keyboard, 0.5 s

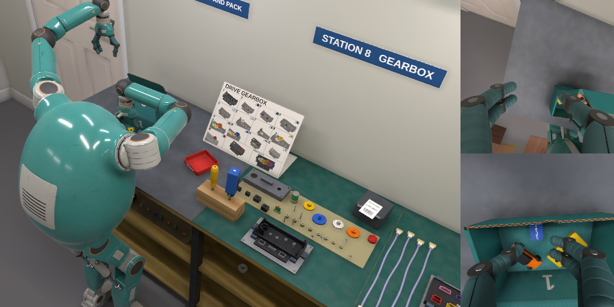R -362 1198 1531, 1 100 2, -88 0 47, 40, tips 0 -30 146, 12 28 146, -12 26 146. L -503 963 1827, 1 100 0, 94 -1 -34, 65, tips 0 42 145, 12 -41 146, -12 -40 147. Base. Camera 1273, 6 64 76, 100 -9 0

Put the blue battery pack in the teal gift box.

R> a2 r25 s4 i2 l1 z2 index 0 0 1 middle 0 1 1
